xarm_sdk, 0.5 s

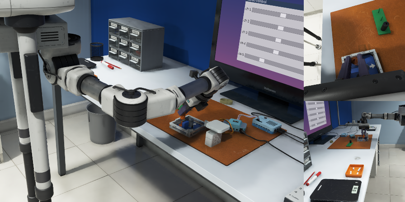R 662 -143 821, -14 60 -79, 97 23 1, 18. Base. Camera -45 -1137 1384, 45 80 -40, 88 -47 5
arm.set_servo_cartesian([662.4, -142.8, 820.6, 179.5, -37.6, 103.8])
arm.set_gripper_position(137)
base.move(0.0, 0.0, 0.0)

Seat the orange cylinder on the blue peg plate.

arm.set_servo_cartesian([662.7, -141.0, 806.6, 179.5, -37.6, 103.8])
arm.set_gripper_position(0)
base.move(-0.1, 0.0, 0.0)
